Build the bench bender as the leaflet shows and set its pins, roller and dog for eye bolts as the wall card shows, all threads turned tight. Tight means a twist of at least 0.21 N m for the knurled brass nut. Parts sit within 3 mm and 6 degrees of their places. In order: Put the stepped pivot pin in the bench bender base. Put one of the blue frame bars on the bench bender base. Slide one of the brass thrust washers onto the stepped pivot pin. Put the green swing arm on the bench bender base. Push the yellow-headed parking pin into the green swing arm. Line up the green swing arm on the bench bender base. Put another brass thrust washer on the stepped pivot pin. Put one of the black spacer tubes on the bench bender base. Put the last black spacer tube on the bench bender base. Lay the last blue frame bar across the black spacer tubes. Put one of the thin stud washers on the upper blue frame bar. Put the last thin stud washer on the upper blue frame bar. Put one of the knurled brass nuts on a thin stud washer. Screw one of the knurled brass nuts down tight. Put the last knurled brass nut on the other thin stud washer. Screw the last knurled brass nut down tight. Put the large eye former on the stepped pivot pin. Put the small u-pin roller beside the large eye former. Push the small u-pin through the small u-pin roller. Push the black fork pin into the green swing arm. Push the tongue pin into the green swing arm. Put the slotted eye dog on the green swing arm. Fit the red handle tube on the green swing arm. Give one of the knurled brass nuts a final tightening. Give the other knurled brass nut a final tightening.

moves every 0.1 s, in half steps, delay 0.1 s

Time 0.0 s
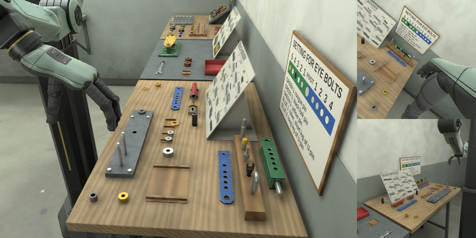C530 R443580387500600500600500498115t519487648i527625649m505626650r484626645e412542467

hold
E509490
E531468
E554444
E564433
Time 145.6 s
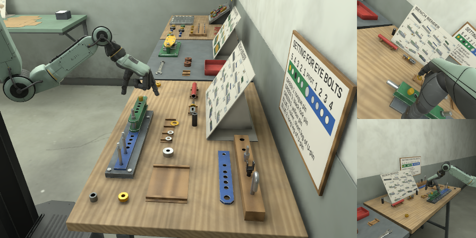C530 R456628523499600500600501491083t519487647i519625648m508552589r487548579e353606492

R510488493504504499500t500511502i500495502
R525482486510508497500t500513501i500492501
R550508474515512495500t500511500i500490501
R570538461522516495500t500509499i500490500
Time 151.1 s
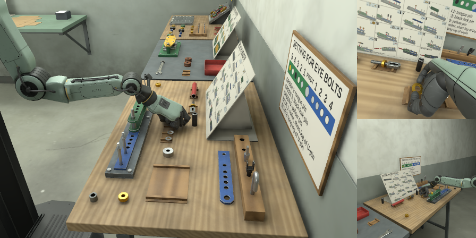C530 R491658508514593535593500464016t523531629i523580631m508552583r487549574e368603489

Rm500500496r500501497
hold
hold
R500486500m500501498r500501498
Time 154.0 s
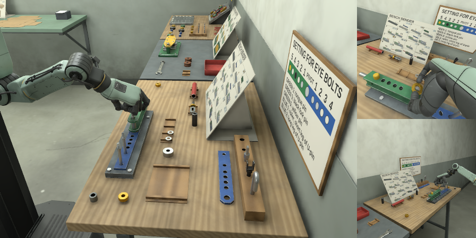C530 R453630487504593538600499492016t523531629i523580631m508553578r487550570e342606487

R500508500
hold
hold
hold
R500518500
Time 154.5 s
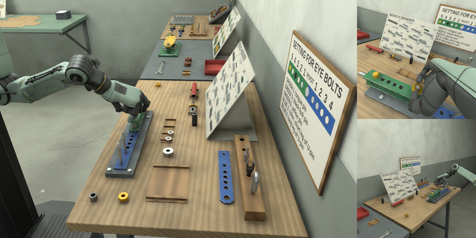C530 R453632487504593538600499492016t523531629i523580631m508553578r487550570e341606488

R500534500
R500534500
R502524499498498501500t500502499i501496498
R501512497t500501500i500499500
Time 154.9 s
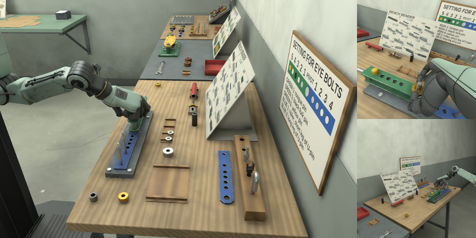C530 R453638487504593537600499492016t523531629i523580631m508553578r487550570e340606488

Rt500499500i500501500
hold
Ri500502500
Rt500498500
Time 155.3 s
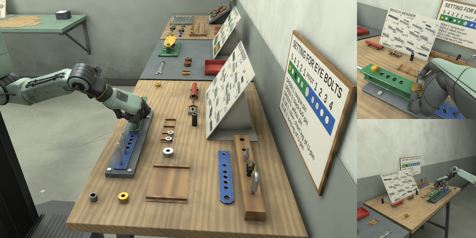C530 R453639487503593537600499493017t523530629i523580631m508553578r487550570e340606488

Rt499496500i499504500
Rt499492500i499507500m500500503r500499503
Rt499492500m500500507r500499506
Rt499494500m500500507r500499507
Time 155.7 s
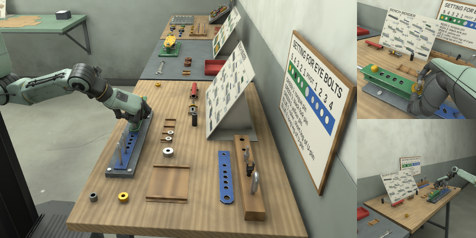C530 R453639487503593537600499493026t522525629i523586631m508553580r487550571e340606488

Rt500501500i500501499m500500507r500499506
Rm500500505r500499504
Rt500503500
hold
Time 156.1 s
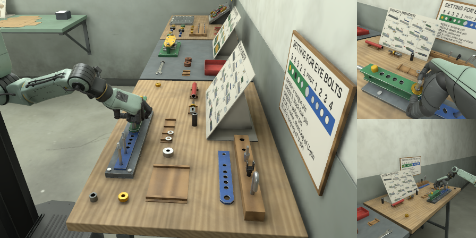C530 R453639487503593537600499493027t522524629i522588630m508553589r487548579e340606488

Rr500500501
R501496502
R501480502
R500462500
R500454500
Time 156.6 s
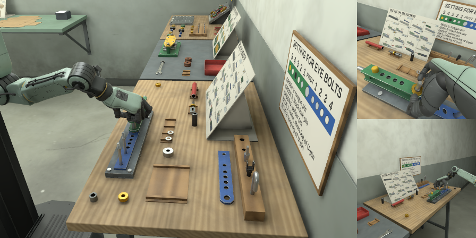C530 R453635487504593537600499493027t522524629i522588630m508553589r487548580e341606488

R500454500
R500464500
R500478500
R500490500
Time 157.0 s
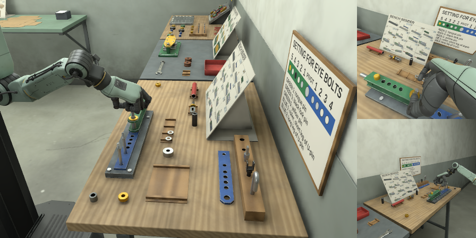C530 R453627487504593537600499493027t522524629i522588630m508553589r487548580e344606487

hold
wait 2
Rt500500501i499501502
Rt501494510i498508512
Rt500481518i497522518
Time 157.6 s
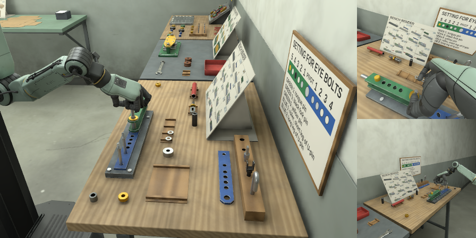C530 R453626487503593537600499493028t522524630i522589632m508553589r487548580e344606487

Rt501470517i498529515
Rt499470509i500522507
Rt499482502
Rt497493500i500506499
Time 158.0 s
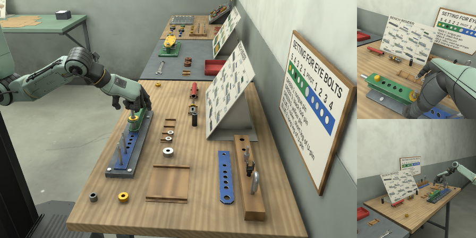C530 R453626487503593537600499493076t522492649i519621650m508553589r487548580e344606487

Rt498497499i500504499
hold
R505490503t499503501i500495501
R514474504497502499500t500508501i500490501
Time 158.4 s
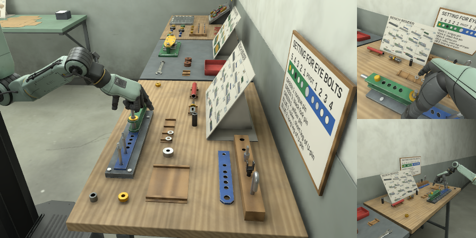C530 R453626487503593537600499493082t520487648i520624649m508553589r487548580e345606487

R537476511494504500500t500511501i500488501
R565496521489506504500t500511500i500490500
R586512527482508503500t500510500i500490500
R592516528482508503500t500511500i500490500
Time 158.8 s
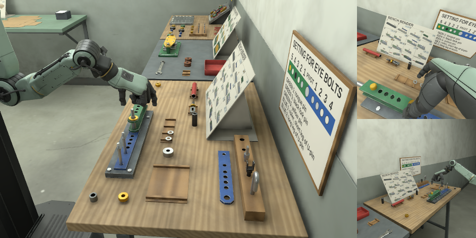C530 R464623490503595531599500489062t520500649i520610650m508553589r487548580e356605485

R592516528482508503500t500511500i500489500
R591516528482510502500t500511500i500489500
R591516528482510502500t500510500i500489500
R592516528482508502500t500510500i500489500
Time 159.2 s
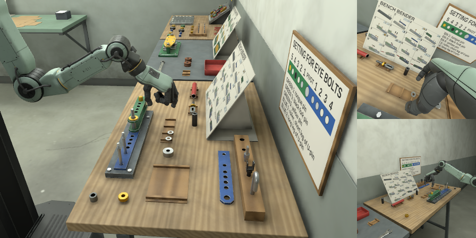C530 R484627496502599517598501483042t520513649i520596650m508553589r487548580e375601488

R591518528482508502500t499510500i500489500
R586518526484508501500t500510500i500495500
R574516523485508498500t500509500i500495500
R555518516489506499500t500501499i500496499r500500499
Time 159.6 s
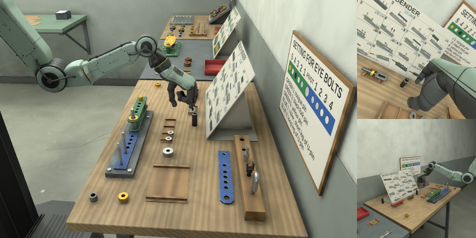C530 R504631501499600504597501477025t519525649i520585650m508553589r487548580e392593493

R535520510494504500500t500499500i500499500r500501500
R516522503t500501500i500499500r500500501
R502518499t500503500i500499500r500500501
R497508499499500498500t501507499i501494499m500500497r500500497
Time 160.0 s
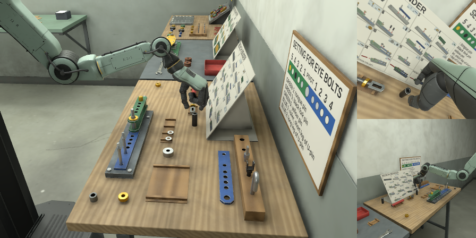C530 R510635503499600500597501474022t520527649i520583650m508553589r487548580e396590495

Rt500502500i500499500m499500501r500500499
Rt500503500i500498500m499500500
Rt499498501i499503501m500500502r500500502
Rm500500501
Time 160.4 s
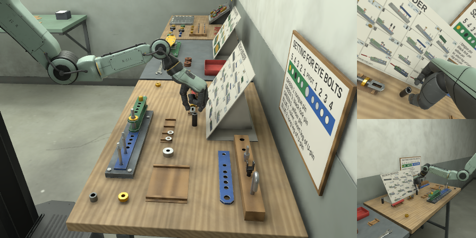C530 R510636503500600500597500474018t520530649i520582650m508552589r487548579e395591495

R499500498
hold
hold
R502514506
R504528511
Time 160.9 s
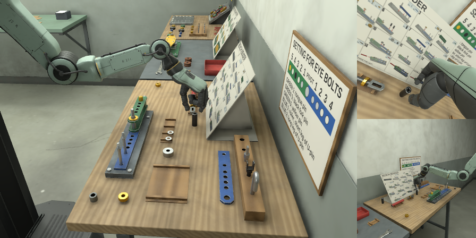C530 R510636503500600500597500474019t519529649i520583650m508552589r487549580e395591495

R503532510
R502528506
R499522503
R498516501
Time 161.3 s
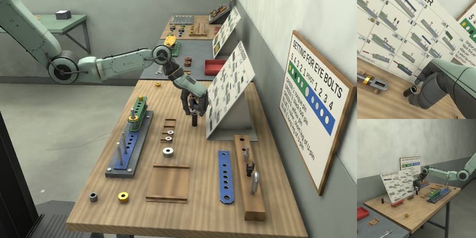C530 R511643505500600500597500474019t519529649i520583650m508552589r487549580e395591496

R500510500
hold
hold
Rt500504500i500497500
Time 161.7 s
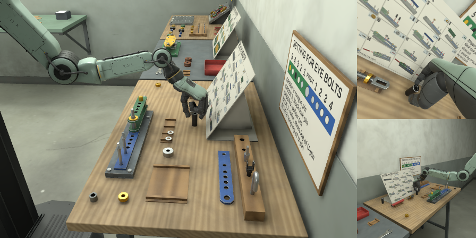C530 R511645505500600500597500474019t519529649i520583650m508552589r487549580e395591496

Rt500507500i501494500
Ri501493500
Rt500506500i501493500
Rt500506500i500494500
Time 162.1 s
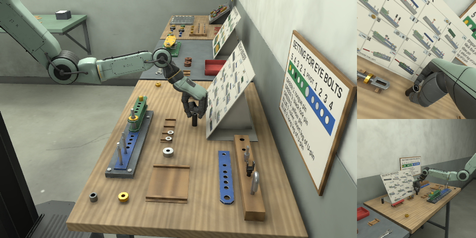C530 R511645505500600500597500474009t519536649i521576651m508552589r487549580e395591496

Rt500503500i500494500
Rt500503499i500496499
Rt500507497i501493497m500500498r500500498
Rt501511496i502490496m500500496r500500496
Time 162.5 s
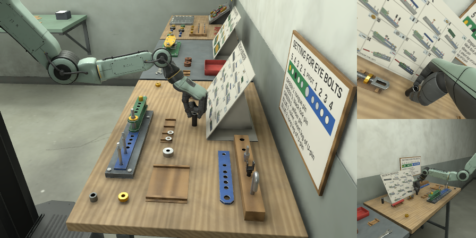C530 R511645505500600500597500474007t519537649i521574650m508552589r487549580e395591496

Rt501512497i502490497
Rm500500496r500500496
Rm500500496r500500497
Rm500500496r500500497
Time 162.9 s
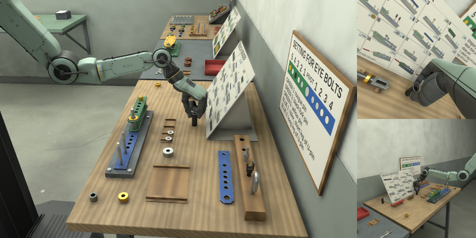C530 R511645505500600500597500474006t519538649i521574650m508553585r487549575e395591496

Rt501510497m500500496r500501497
hold
R497496499i501489497m500500496r500501497
R494484495
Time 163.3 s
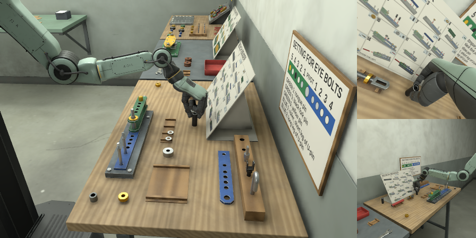C530 R511644505500600500597500474006t519538649i521574650m508553580r487550571e395591496

R488472487m500500497r500501497
R468468470500498500500m500501498
R448468454500496500500
R433468441500494500500m500501499r500501499
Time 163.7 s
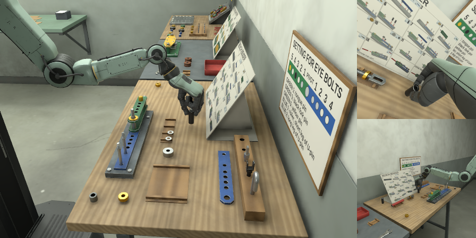C530 R506639500500600500597500475007t519538649i521574650m508553577r487551568e392593494

R428466437501494502500
R427466435501494502500
R429464434501494502500
R429464434499494503500
